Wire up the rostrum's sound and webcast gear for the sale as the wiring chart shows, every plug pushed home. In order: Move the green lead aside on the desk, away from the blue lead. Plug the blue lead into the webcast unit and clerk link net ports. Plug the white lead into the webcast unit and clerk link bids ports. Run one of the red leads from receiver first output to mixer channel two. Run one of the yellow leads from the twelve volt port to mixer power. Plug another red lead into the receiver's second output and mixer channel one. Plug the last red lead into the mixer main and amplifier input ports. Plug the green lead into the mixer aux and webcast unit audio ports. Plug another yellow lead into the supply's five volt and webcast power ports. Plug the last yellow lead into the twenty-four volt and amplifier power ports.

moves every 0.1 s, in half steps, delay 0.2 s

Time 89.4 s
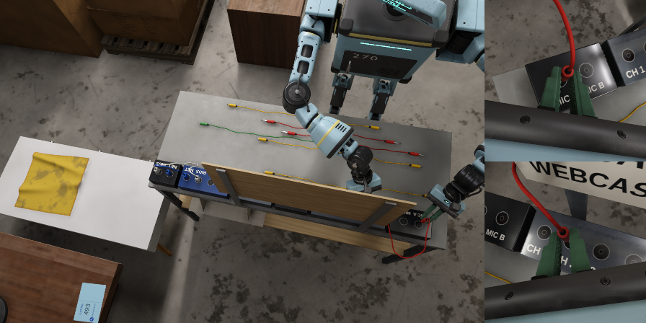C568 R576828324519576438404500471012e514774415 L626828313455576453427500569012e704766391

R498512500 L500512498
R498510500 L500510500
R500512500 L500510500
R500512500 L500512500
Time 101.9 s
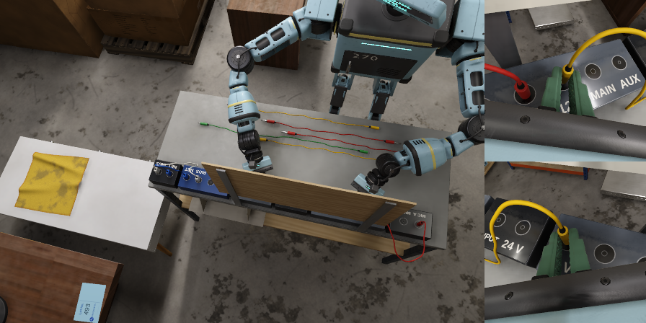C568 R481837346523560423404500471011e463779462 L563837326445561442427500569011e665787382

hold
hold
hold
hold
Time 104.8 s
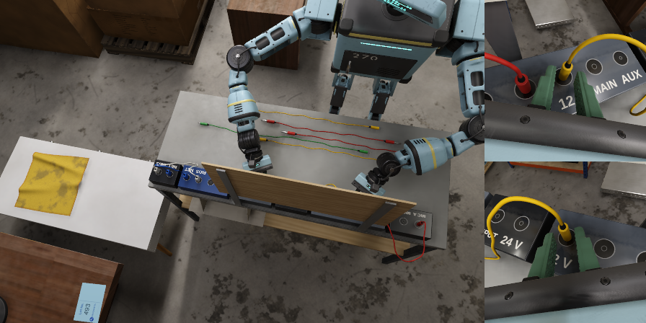C568 R481838348523561424404500471025e462778463 L564838328446561442427500569025e667787382

R499484561523488524500 L535484552509514469500
R501488561524486526500 L534488554511514465500
R503492561524484526519e491468519 L534490554511514465519e499444492
R507494562524486526500 L534492554511514465500
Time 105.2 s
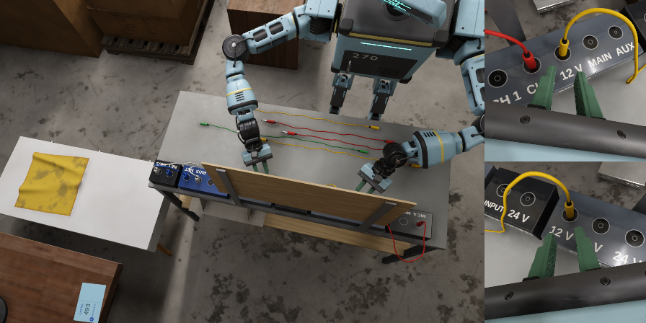C568 R480833360519572434407492465025e459771470 L571833337453572449434509574025e672778381

R509494562524486526500 L534494554511514465500
R509496562524486526500 L534496556511516465500
R507498560526486526500 L532498555511516465500
R509498560526484526500 L532498557512514463500
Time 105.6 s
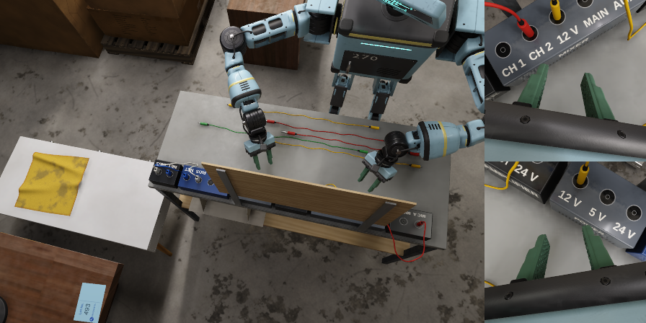C568 R481831373510585449414482453044e457766474 L579831349468585459445518581044e672768379

R511500560525484524500 L532500557512514463500
R511500560525486524500 L532500555511514465500e474470498
R513502561524486526500 L532500555511514465500
R513502561524486526500e504486488 L532500555511514465500
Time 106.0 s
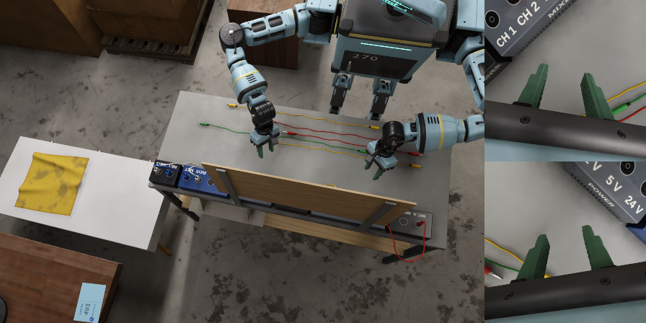C568 R483830386497594466424476440044e457763475 L586831361487594468459524588044e669762379

R513504561524486526500 L530502555511514467500
R511502558524486526500 L530504555511514467500
R513506559526486526500 L530506555511514465500
R513506559524486526500 L530506555511514465500
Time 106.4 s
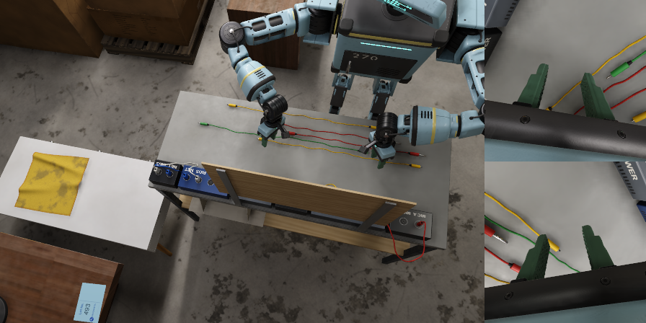C568 R486831397484597480433474430044e457761474 L592830371506597475473525593044e663757379

R513508559524486526500 L530506555511514465500
R511510558524486526500e508496471 L530510555511514467500
R511512558524486526500e514498464 L530512553509514467500
R512516556524486526500e514506462 L530516553509514465500
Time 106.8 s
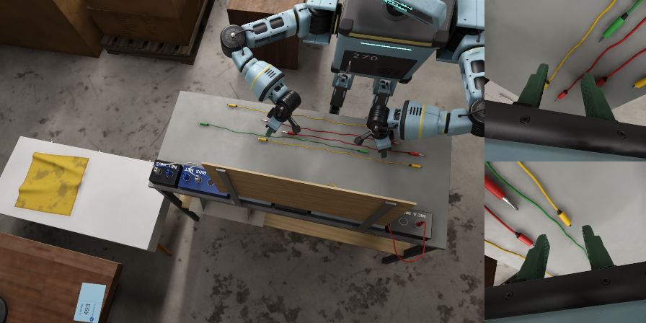C568 R489832412465593496448477418044e458761469 L599832384530594482490522597044e655757379

R512522554524486526500e519510454 L529520551511514465500
R510528552524486526500 L525528548511514467500e444514510
R509532546524486526500 L524532544511514467500e435504514
R507538533525486524500 L517536533511514467500e433516516
